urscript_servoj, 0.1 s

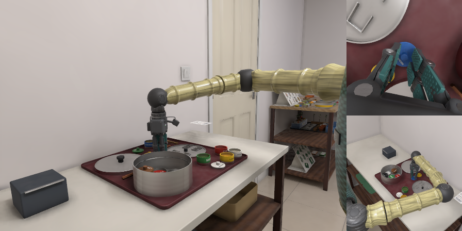R joints 93 39 82 95 91 84 -138, 795 -153 42, 0 -1 -100, -23 97 -1, 24. Torso joints 586. Base. Camera 325 672 361, 43 -89 -17, -90 -43 -4
servoj([1.6154, 0.6875, 1.4293, 1.6605, 1.5914, 1.4612, -2.4011])
rq_move(200)
set_torso([0.586])
set_base([0.000, 0.000, 0.0000])

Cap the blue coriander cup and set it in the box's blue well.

servoj([1.6074, 0.6874, 1.4223, 1.6600, 1.5827, 1.4481, -2.4004])
set_base([0.000, 0.000, 0.0005])
